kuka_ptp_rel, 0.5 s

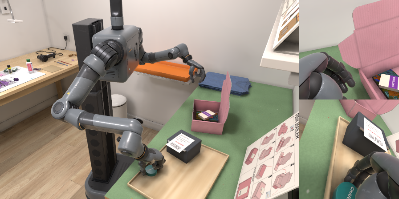R joints -33 38 26 118 78 -75 -58, 325 -448 22, 1 0 -100, 70 71 1, 48, tips 17 11 123, 26 76 125, 6 76 125, -13 40 67. L joints -7 45 -11 140 35 -65 47, 480 185 171, 9 -42 -91, -100 1 -10, 26, tips 17 -25 124, 25 -68 125, 6 -68 125, -13 -40 67. Torso joints 678. Base. Camera 461 -1123 741, -18 86 -49, 98 21 1

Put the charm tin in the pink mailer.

R: GRIP(29.7)
R: SET_thumb({thumb_x 1.9, thumb_y 16.5, thumb_z -2.9})
R: SET_index({index_x -1.4, index_y -8.8, index_z -1.6})
R: SET_middle({middle_x 0.0, middle_y -8.3, middle_z -2.6})
R: SET_ring({ring_x 0.0, ring_y 0.3, ring_z -3.3})
L: GRIP(26.2)
